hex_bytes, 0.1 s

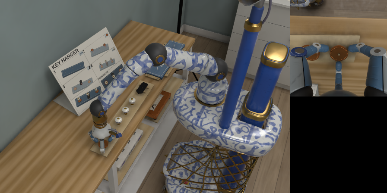R -188 1247 905, 0 100 0, -82 0 -57, 55, tips 0 -36 137, 31 18 136, -31 18 136. Base. Camera 1265, 1 71 70, 100 -1 0

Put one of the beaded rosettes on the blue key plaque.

800800800800800800AB58008547D27BD7D77CC8437D77CC800800800
